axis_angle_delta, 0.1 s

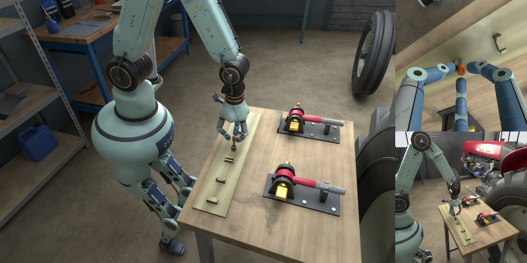R 340 -5 63, 0 0 -100, 87 49 0, 22, tips 0 -19 146, 16 9 147, -17 10 146. Base. Camera 520 -659 671, -33 68 -65, 93 37 -9

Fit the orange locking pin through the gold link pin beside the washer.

position: 0.0 0.0 -0.3; rotation: 0.00 -0.99 -0.15 0.1; gripper: 2.3; thumb: 0.0 0.0 0.0; index: 0.0 0.1 0.0; middle: 0.0 0.0 0.0
base: 0.0 0.0 0.0
